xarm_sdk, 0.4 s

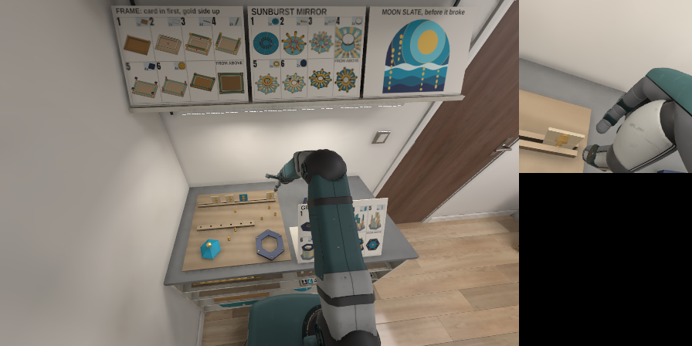R 694 84 975, -5 24 -97, 96 -24 -11, 8, tips 15 30 124, 15 63 126, 6 43 74. Base. Camera 23 174 1706, 74 1 -68, 1 -100 0
arm.set_servo_cartesian([693.8, 83.8, 974.9, -173.5, -12.7, 74.7])
arm.set_gripper_position(75)
arm.move_thumb(15.0, 29.9, 124.4)
arm.move_index(15.3, 63.5, 125.5)
arm.move_middle(5.9, 43.2, 73.8)
base.move(0.0, 0.0, 0.0)

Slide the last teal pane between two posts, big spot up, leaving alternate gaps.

arm.set_servo_cartesian([694.0, 206.1, 970.3, -177.7, -9.3, 92.7])
arm.set_gripper_position(77)
arm.move_thumb(15.0, 30.1, 124.4)
arm.move_index(15.2, 63.2, 125.5)
arm.move_middle(5.7, 43.3, 73.8)
